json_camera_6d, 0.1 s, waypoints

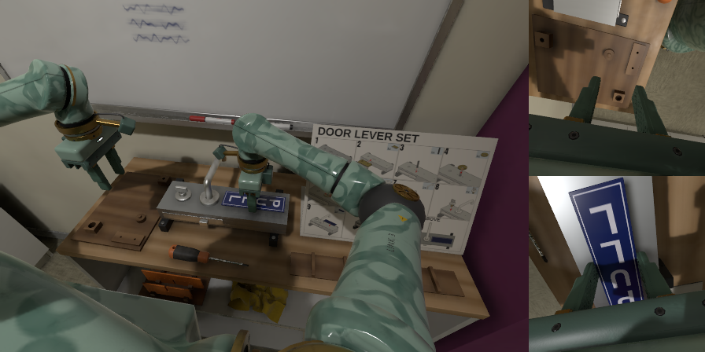R -26 61 641, -1 72 70, 14 -69 71, 49. L -345 2 552, -1 72 70, -16 69 -71, 41. Base. Camera 584, 1 -72 -69
{"right": {"position": [-0.026, 0.061, 0.641], "rotation": [-0.990, -0.103, 0.096, 0.141, -0.688, 0.712], "gripper": 0.049}, "left": {"position": [-0.345, 0.002, 0.552], "rotation": [0.987, 0.119, -0.107, -0.160, 0.688, -0.708], "gripper": 0.041}, "base": [0.000, 0.000, 0.000]}

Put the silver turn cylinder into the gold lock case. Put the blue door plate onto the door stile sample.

{"right": {"position": [-0.026, 0.066, 0.645], "rotation": [-0.990, -0.103, 0.097, 0.141, -0.692, 0.708], "gripper": 0.039}, "left": {"position": [-0.346, 0.003, 0.552], "rotation": [0.986, 0.125, -0.107, -0.164, 0.682, -0.713], "gripper": 0.041}, "base": [0.000, 0.000, 0.001]}
